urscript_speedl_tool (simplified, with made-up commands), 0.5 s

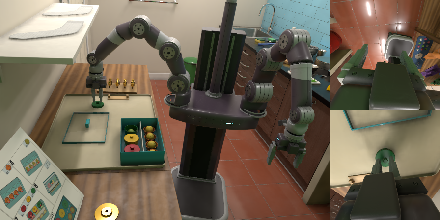R -304 639 1176, 0 100 0, -99 0 -15, 24. L 525 655 780, 0 100 0, -99 0 13, 94. Base. Camera 681, 4 50 87, 100 -8 0

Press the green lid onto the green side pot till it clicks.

right: speedl(in_tool([0.001, 0.000, 0.023, 0.00, 0.00, 0.00]), a=5)
right: rq_move(190)
left: speedl(in_tool([0.000, 0.000, 0.000, 0.00, 0.00, 0.00]), a=5)
left: rq_move(0)
set_base([0.000, 0.000, 0.000])
